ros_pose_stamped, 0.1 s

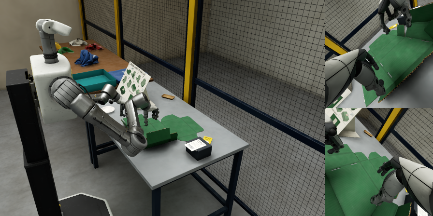R 586 10 141, 1 1 -100, 89 46 2, 77, tips 11 5 134, 25 99 136, 7 98 135, -11 43 71. L 495 188 106, 7 -3 -100, -97 21 -7, 20, tips 15 -25 123, 17 -75 123, 7 -47 81, -11 -43 71. Base. Camera -28 -1387 1063, 39 79 -48, 90 -44 2
right_pose: {position: {x: 0.5863, y: 0.0098, z: 0.1415}, orientation: {x: 0.521, y: 0.853, z: 0.009, w: 0.003}}
right_gripper: {position: 0.0773}
right_thumb: {thumb_x: 0.0111, thumb_y: 0.0049, thumb_z: 0.1344}
right_index: {index_x: 0.0254, index_y: 0.0992, index_z: 0.1356}
right_middle: {middle_x: 0.0067, middle_y: 0.0976, middle_z: 0.1351}
right_ring: {ring_x: -0.0110, ring_y: 0.0434, ring_z: 0.0712}
left_pose: {position: {x: 0.4954, y: 0.1883, z: 0.1060}, orientation: {x: -0.626, y: 0.779, z: -0.031, w: 0.017}}
left_gripper: {position: 0.0204}
left_thumb: {thumb_x: 0.0154, thumb_y: -0.0246, thumb_z: 0.1228}
left_index: {index_x: 0.0173, index_y: -0.0750, index_z: 0.1234}
left_middle: {middle_x: 0.0071, middle_y: -0.0473, middle_z: 0.0805}
left_ring: {ring_x: -0.0109, ring_y: -0.0434, ring_z: 0.0712}
base: {forward: 0.0000, left: 0.0000, turn_left: 0.000}

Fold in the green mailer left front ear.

right_pose: {position: {x: 0.5853, y: 0.0167, z: 0.0997}, orientation: {x: 0.533, y: 0.846, z: 0.011, w: 0.006}}
right_gripper: {position: 0.0800}
right_thumb: {thumb_x: 0.0106, thumb_y: 0.0033, thumb_z: 0.1334}
right_index: {index_x: 0.0254, index_y: 0.0984, index_z: 0.1348}
right_middle: {middle_x: 0.0067, middle_y: 0.0992, middle_z: 0.1353}
right_ring: {ring_x: -0.0110, ring_y: 0.0435, ring_z: 0.0720}
left_pose: {position: {x: 0.4674, y: 0.2045, z: 0.1012}, orientation: {x: -0.643, y: 0.765, z: -0.032, w: 0.026}}
left_gripper: {position: 0.0238}
left_thumb: {thumb_x: 0.0154, thumb_y: -0.0226, thumb_z: 0.1218}
left_index: {index_x: 0.0173, index_y: -0.0750, index_z: 0.1244}
left_middle: {middle_x: 0.0071, middle_y: -0.0473, middle_z: 0.0798}
left_ring: {ring_x: -0.0109, ring_y: -0.0434, ring_z: 0.0711}
